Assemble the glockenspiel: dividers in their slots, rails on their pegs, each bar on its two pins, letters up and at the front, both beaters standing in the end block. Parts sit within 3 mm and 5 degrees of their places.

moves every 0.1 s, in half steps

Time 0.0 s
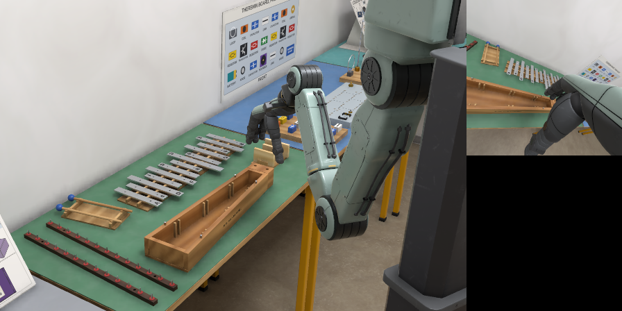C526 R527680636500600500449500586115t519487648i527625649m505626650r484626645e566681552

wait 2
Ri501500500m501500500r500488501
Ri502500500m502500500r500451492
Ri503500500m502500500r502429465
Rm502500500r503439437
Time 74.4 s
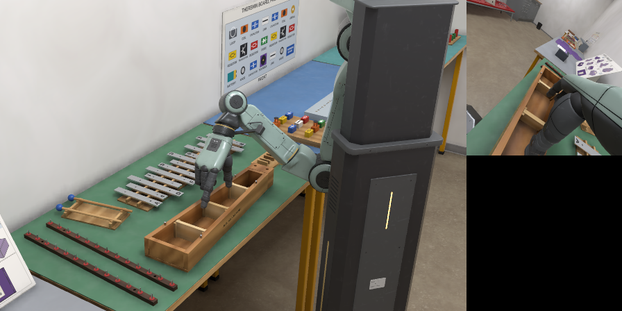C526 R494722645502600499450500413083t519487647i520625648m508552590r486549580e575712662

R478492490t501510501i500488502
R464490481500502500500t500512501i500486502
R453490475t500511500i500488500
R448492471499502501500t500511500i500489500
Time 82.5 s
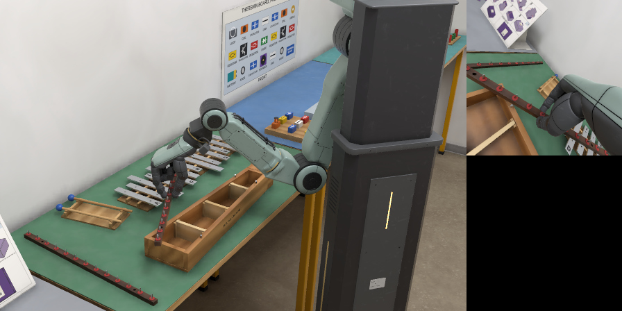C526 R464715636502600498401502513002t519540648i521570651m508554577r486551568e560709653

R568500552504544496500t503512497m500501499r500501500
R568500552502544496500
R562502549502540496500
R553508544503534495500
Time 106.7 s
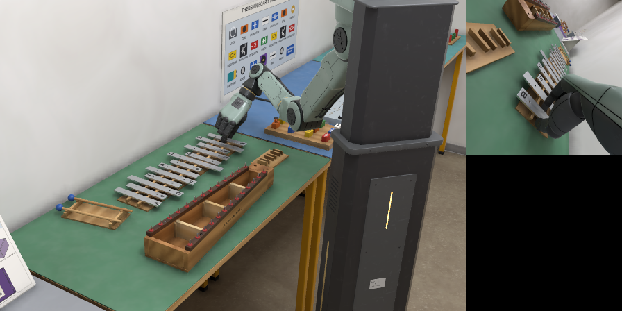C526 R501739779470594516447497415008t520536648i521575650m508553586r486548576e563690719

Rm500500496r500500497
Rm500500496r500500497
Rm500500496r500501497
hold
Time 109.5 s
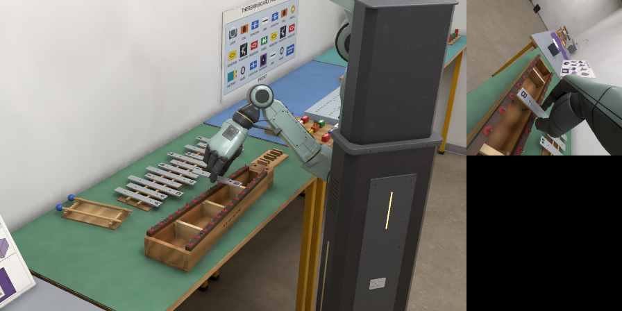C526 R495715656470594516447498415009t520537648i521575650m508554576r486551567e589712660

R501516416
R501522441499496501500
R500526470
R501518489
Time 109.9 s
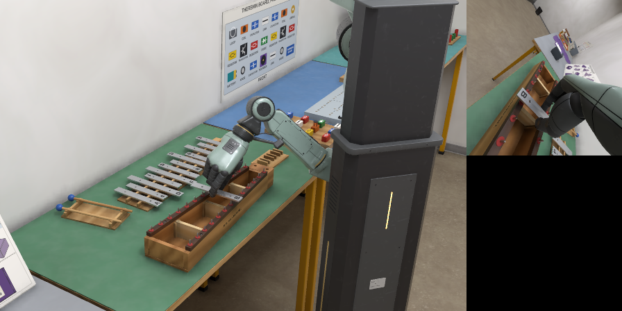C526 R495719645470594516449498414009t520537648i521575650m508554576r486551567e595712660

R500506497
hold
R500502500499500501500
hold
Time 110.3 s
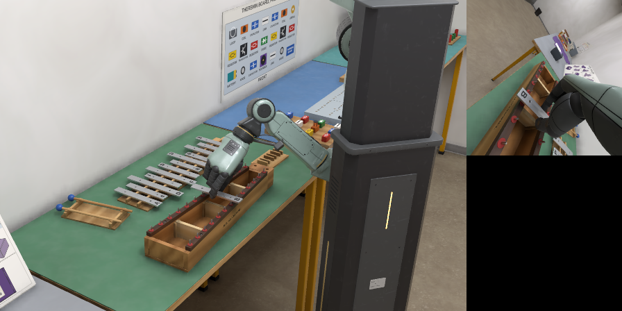C526 R495720645469594515449497414009t520537648i521575650m508554576r486551567e596712659

hold
R500502500
R501506499499502501500
R501508499
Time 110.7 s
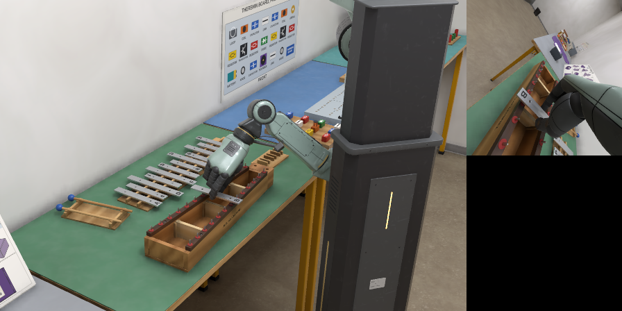C526 R495721645468594514448496415009t520537648i521575650m508554576r486551567e597712659

R501508499
R500510500
R500514500
R500512500
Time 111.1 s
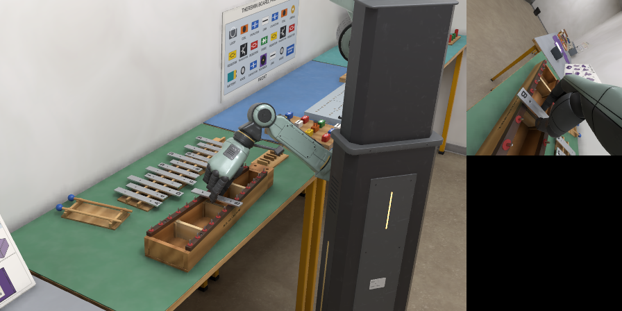C526 R495724645468594514448496415009t520537648i521575650m508554576r486551567e599712659

R500508500
hold
hold
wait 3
R500500500500502500500t501505499i501495499
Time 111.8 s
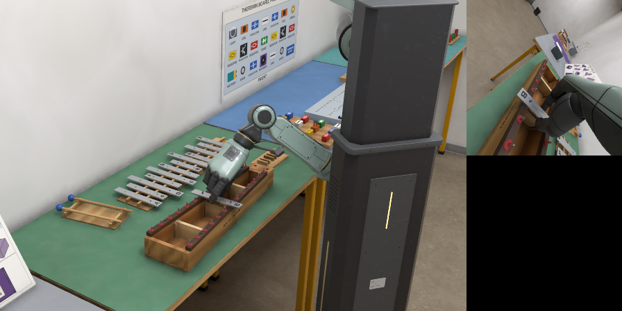C526 R495724645468594514448496415009t520537648i521575650m508554576r486551567e600712659

Rt500499500i500499500
Ri500501500
Rt500499500
Ri500501500
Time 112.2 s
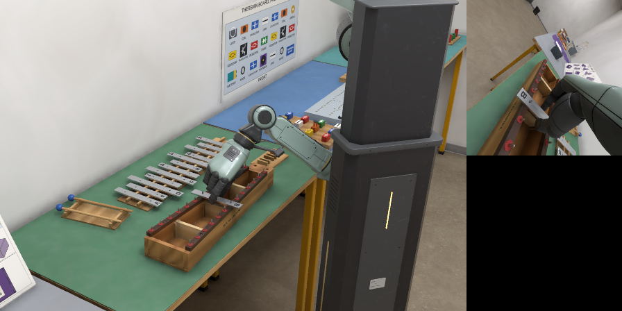C526 R495724645468594515447496415011t519535649i521576650m508554576r486551567e600712659

Rt500499500i500501500
Rt500497500i499503500
hold
Rm500500502r500499502
R500494500t501500500i500501500m500498505r500499506
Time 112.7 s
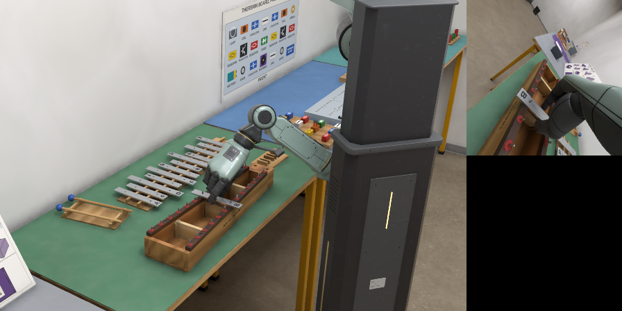C526 R495724645468594515447496415016t519532649i520579650m508554576r486551568e600712659

R500482500t500501500m500496507r500497508e503482500
R500468500m499500506r500498508e503464500
R500456500m500500504r500499506e500458500
R503448500m500500503r500500504e496460501
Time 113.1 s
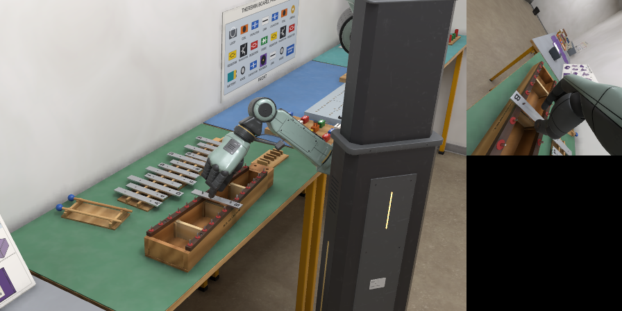C526 R495717645468594515447496415014t519533649i520580650m508552584r486548577e600706659

R500450500m500500503e496460501
R499458501e499460501
R500462500m500500503e500460500
R500460500m500500503e500460500
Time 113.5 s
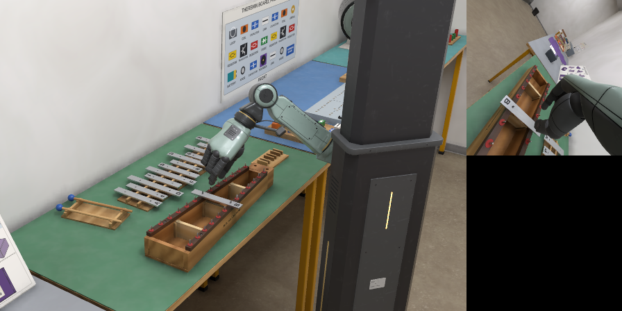C526 R495707645468594515447496415014t519533649i520580650m508552587r486548579e599697659

R500458500e500460500
R500460500m500501502e500460500
R500462500e503460500
R500464500e504458499
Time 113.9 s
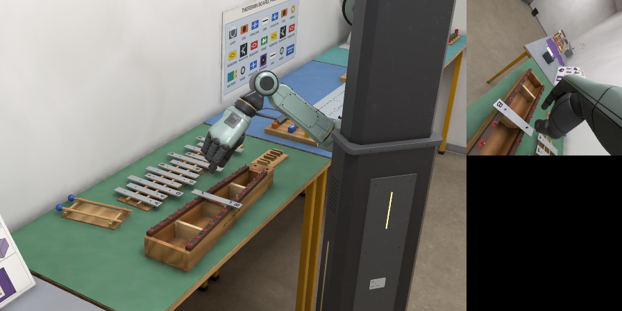C526 R495698645468594515447496415014t519533649i520580650m508552590r486548579e599688659

R500472500e510458499
R500486500e507474499
R500496500
hold
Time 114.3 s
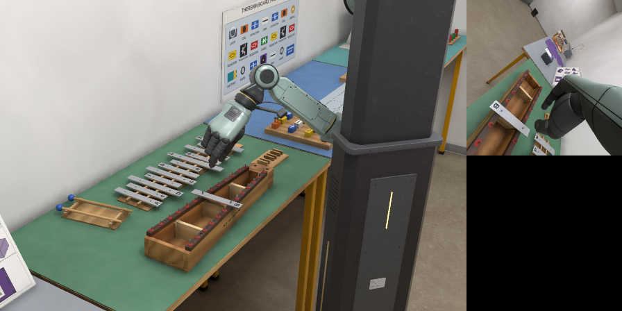C526 R495695645468594515447496415014t519533649i520580650m508552590r486548579e600682659

R500498500
hold
hold
R498502513501508499500
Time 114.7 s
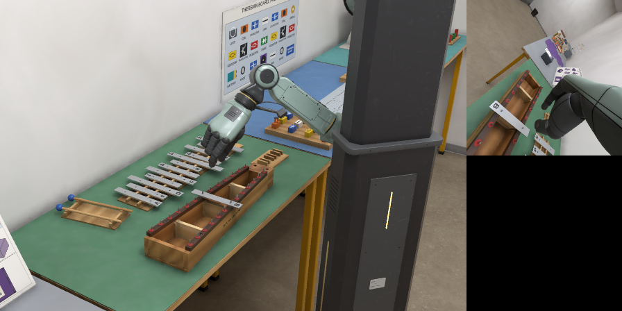C526 R495694645469594515447496416014t519533649i520580650m508552590r486549579e600682659

R495504531499522496500
R491508556496540493500t500499500
R488514580496556490500
R487518594496566490500
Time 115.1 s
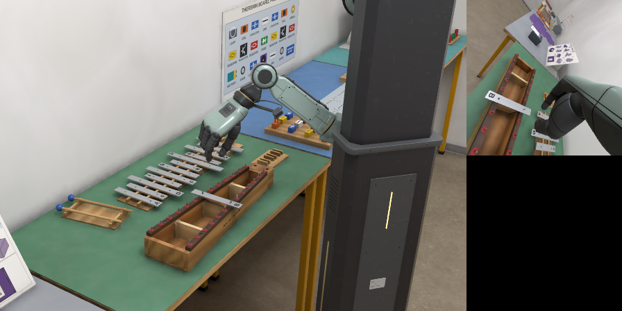C526 R493697660481596521421498439015t519532649i520580650m508552590r486549579e600682658

R490518600496570493500
R491518601495572497500
R494520602495572497500
R495522603496572498500
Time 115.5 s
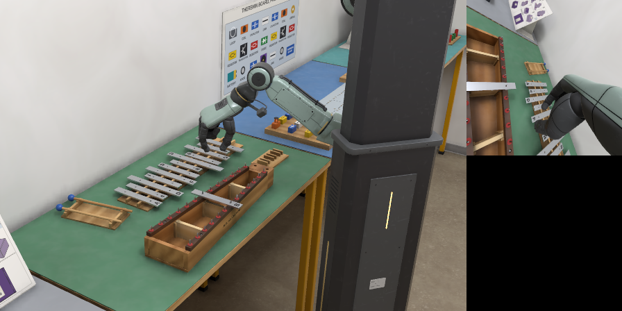C526 R492702683497598521401500489015t519532649i520580650m508552590r486549579e598682657

R497524602496574501500
R498524600496574501500
R500524602497572503500
R502524602498572504500
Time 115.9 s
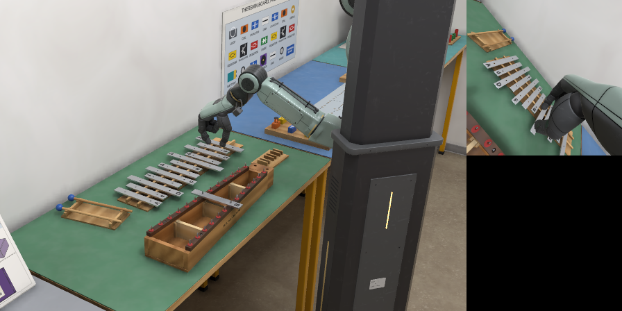C526 R492708705507599515410500544015t519532649i520580650m508552590r486549579e593682658

R504524601498572504500
R503526599498572504500
R503528599500574506500
R504528601501574504500
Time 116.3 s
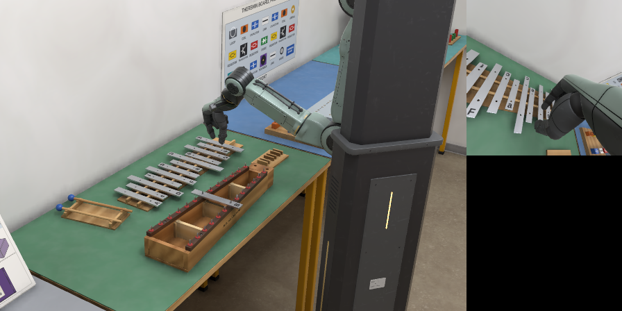C526 R493714727509599507447499585015t519532649i520580650m508552590r486549579e583683662

R504528601501572504500
R505528599501572507500
R505530599502574509500
R507530598504572507500
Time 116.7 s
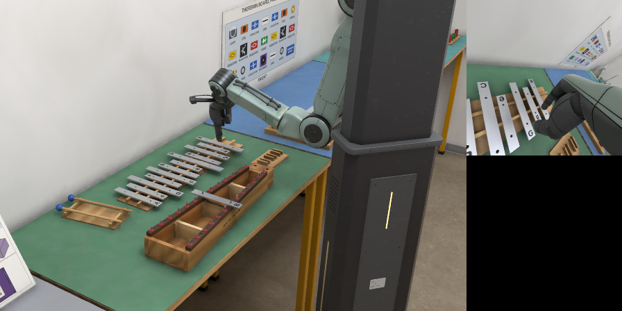C526 R494721749506600501501499600015t519532649i520580650m508552590r486549579e569680671

R507532595502570506500
R506534588505564506500
R504538580505558506500
R505536560504544504500
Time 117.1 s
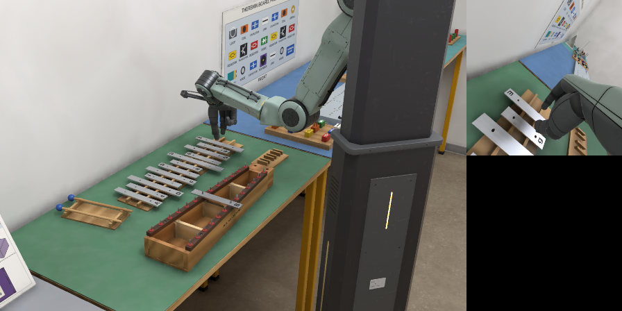C526 R495729767502600501546498589015t519532649i520580650m508552590r486549579e554674684

R504530534504526502500
R500522516503512500500
hold
hold
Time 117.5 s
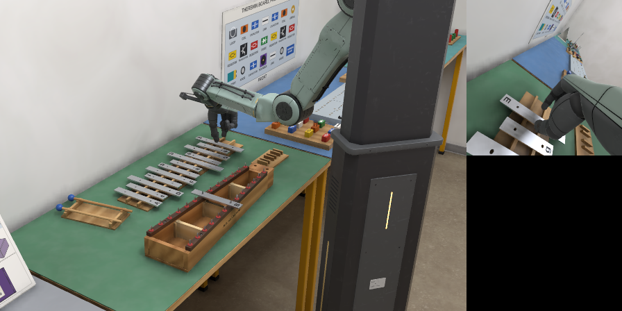C526 R495733771502600502553497585015t519532649i520580650m508552590r486549579e550671689

R500500500501500501500
R500500500
hold
hold
hold
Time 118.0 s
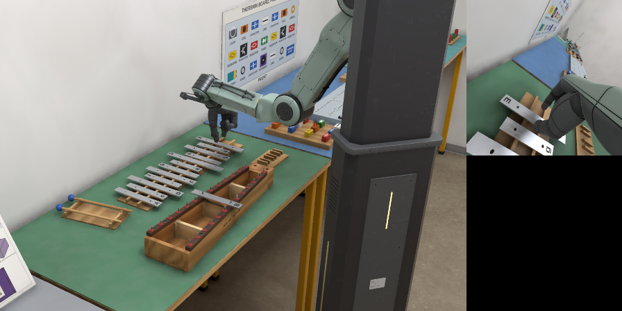C526 R495733771501600503553497585015t519532649i520580650m508552590r486549579e550671689

R500510497
R500518497
R499520499
R499516501
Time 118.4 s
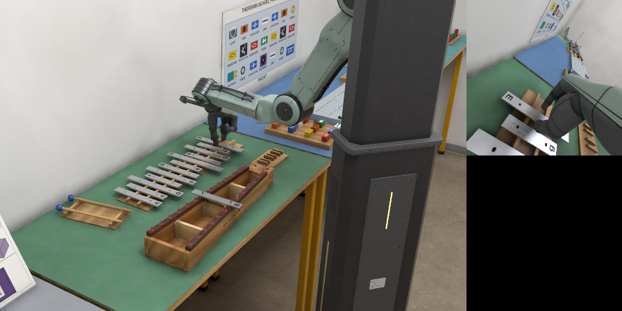C526 R495737770501600502553497585015t519532649i520580650m508552590r486549579e550671689

R503514503
R504512504
R504510504
R501506504t500501500
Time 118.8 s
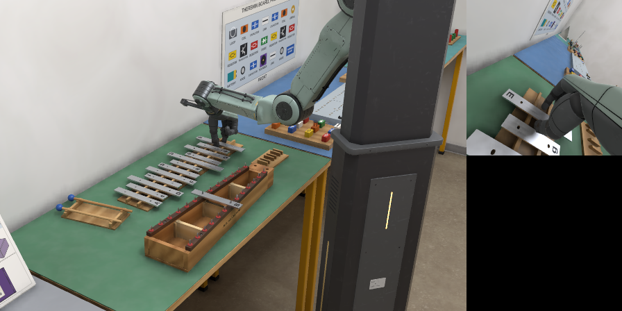C526 R496739771501600502553497585016t519532649i520580650m508552590r486549579e550671689

R500502503
hold
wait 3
Rt500503500i500495500
Rt500505500i501493500
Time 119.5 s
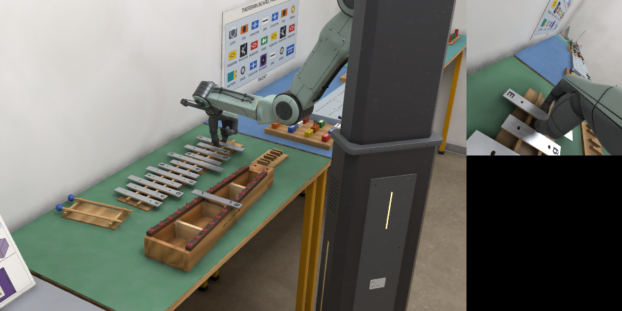C526 R496739771501600503553497585014t519533649i520579651m508552590r486549579e550671689

Rt500505500i501493500
Rt500505500i501493500
Rt500503499i500495498m500500499
Rt501507498i501492497m500500497r500500498
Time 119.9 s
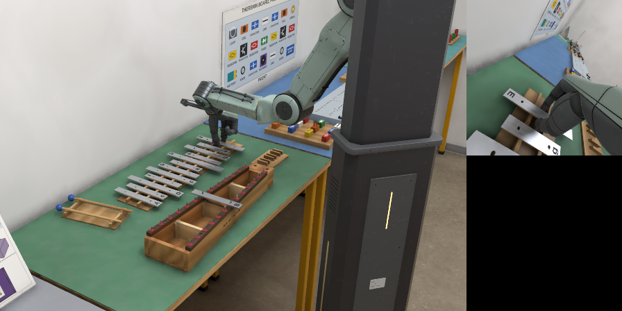C526 R496739771501600503553497585009t519535649i521574651m508552590r486549579e550671689

Rt501510497i502489496m500499496r500500496
Rt501511497m500500496
Rt501511497m500500496r500500497
Rm500500496r500500497
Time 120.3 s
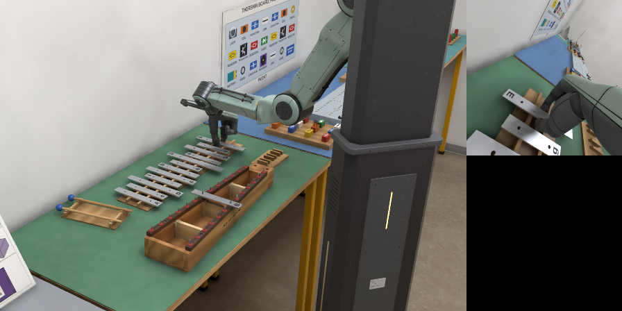C526 R496739771501600503553497585008t520536649i521574650m508552585r486549575e550671689

Rm500500496r500500497
Rm500500496r500501497
Rm500500496r500501497
R500490500
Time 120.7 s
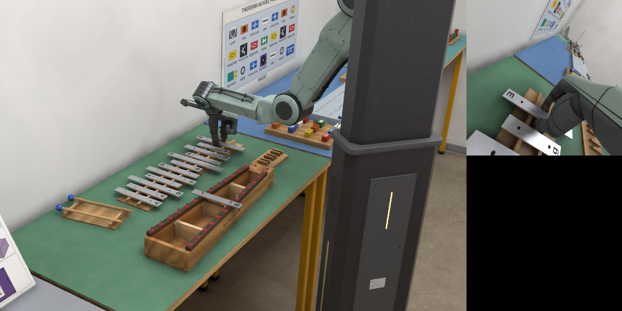C526 R496739771501600503553497585008t520536648i521574650m509552580r486549571e550671689

R500472500m500500497r500501497
R499460487500492500500
R497458463499480499500m500501498r500501498
R494464439499466499500
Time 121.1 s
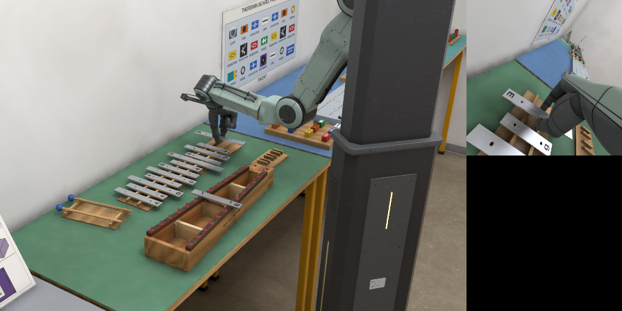C526 R495732768501600502547497588009t520536648i521574650m509553577r486550569e553673686

R491468420500454500500m500501499r500501499
R489472406499446501500
R488474396499438501500
R487476389497434500500
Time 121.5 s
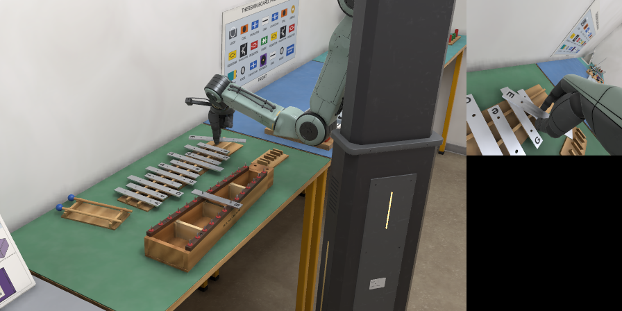C526 R493725748500600503508497600009t520536648i521574650m509554576r486551568e568680672

R486478384497432500500
R484480383499432501500
R484480383499432501500
R486480384497432500500
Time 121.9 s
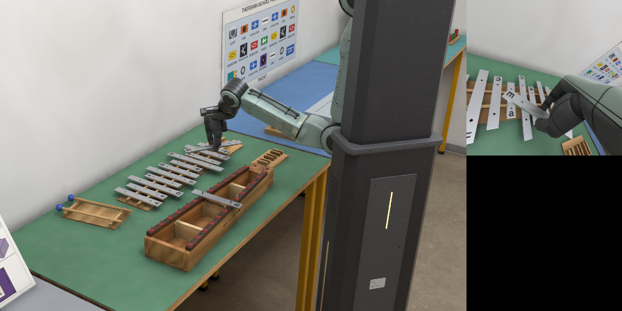C526 R490720722499600503458497590009t519536648i521574650m509554576r486551568e584683661

R484482383497432500500
R483484384497432500500
R482486383497432500500
R483488381496432501500
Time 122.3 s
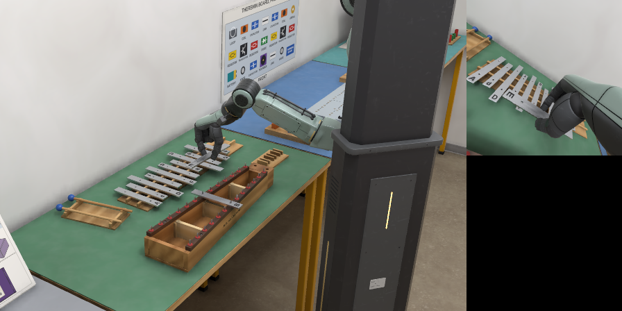C526 R487716696499600503418498557009t519536648i521574650m509554576r486551568e594682658

R484490383496432501500
R483492381497432500500
R483494381497434500500
R480496381496434498500
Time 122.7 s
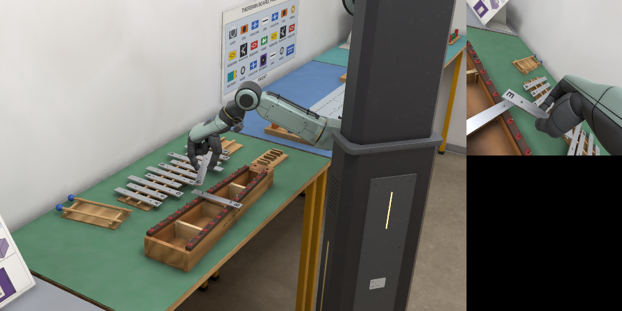C526 R483714670499600502401499510009t519536648i521574650m509554576r486551568e596682659

R480496381496434498500t502511497
R482498383496434501500
R482500383496434501500
R480502381496434498500
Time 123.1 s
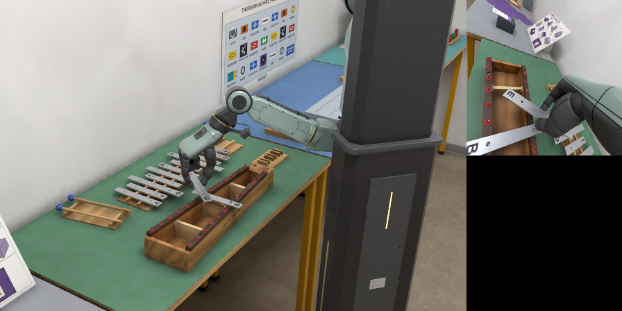C526 R480714644499600501408499461009t520536648i521574650m509554576r486551568e588683660

R480504381496436498500
R481508386497438500500
R483514400497446500500
R488518420497456500500
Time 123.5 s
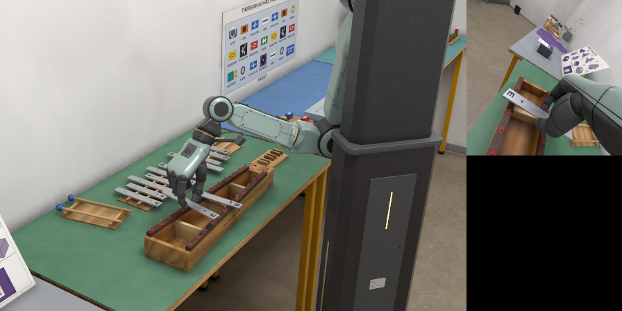C526 R476716620499600501435500424009t520536648i521574650m509554576r486551568e574682658

R492520451496472501500
R496520477497488500500
R499514490497496500500
hold
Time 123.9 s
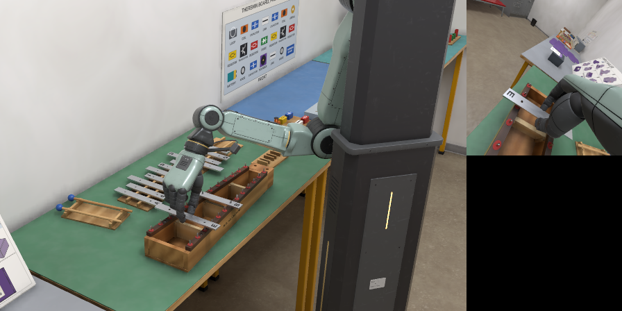C526 R475720612499600500446499416009t520536648i521574650m509554576r486551568e570681657

hold
hold
hold
R500502503499498499500
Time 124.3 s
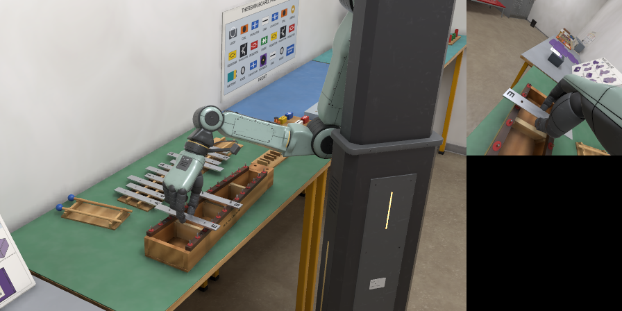C526 R475720612499600499446499416009t520536648i521574650m509554576r486551568e570681657

R500506503
R501508501499498501500
R501510501
R500512500
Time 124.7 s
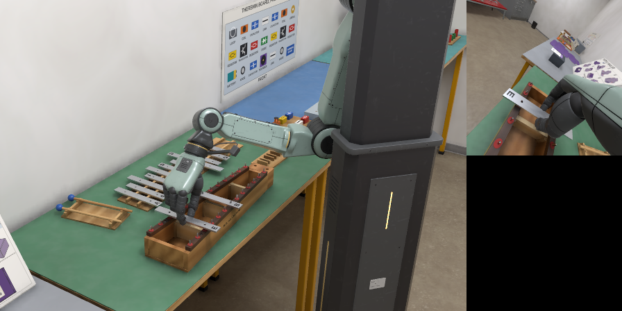C526 R475722613499600498447498415009t520536648i521574650m509554576r486551568e570681657

R500512500
R500510500
R500508500
R500506500
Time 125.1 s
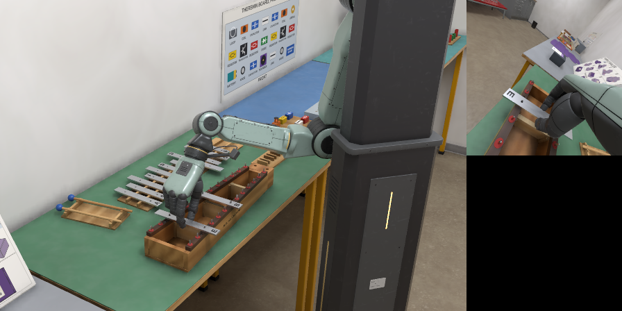C526 R475724613499600498447498415009t520536648i521574650m509554576r486551568e571681657

hold
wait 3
Rt501505499i500495499
R500500500500502500500t501500500i500499500
Rt500499500i500501500
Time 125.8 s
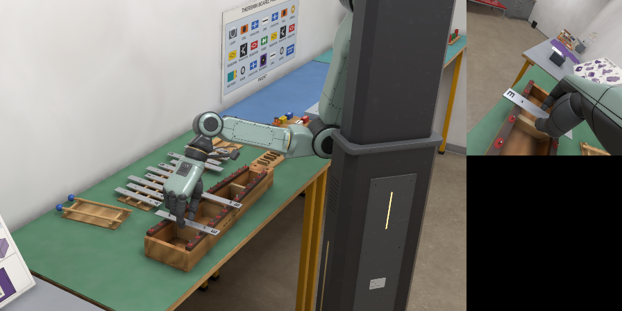C526 R475724613499600498447498415010t520535649i521575651m509554576r486551568e571681657

hold
Rt500499500i500501500
Ri500501500
Rt500497500i500503500
hold
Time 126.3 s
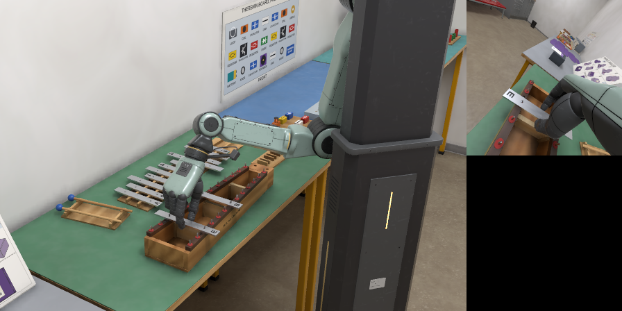C526 R475724613499600498447498416013t520533649i521577651m509554576r486551568e571681657

Rt500498500m500500501r500499501
Rt500501500i499502500m500499506r500498506
R501488501m500498509r500497508
R501472501m500497506r500498508
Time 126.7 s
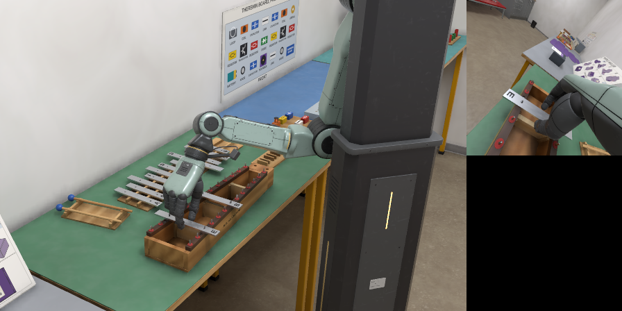C526 R475723613499600498447498415015t520532649i520580651m509552581r486549573e571681657

R495462507m499500506r500499506
R488458519m499502504r500500504
R471466542m499502504
R455480567m500500503
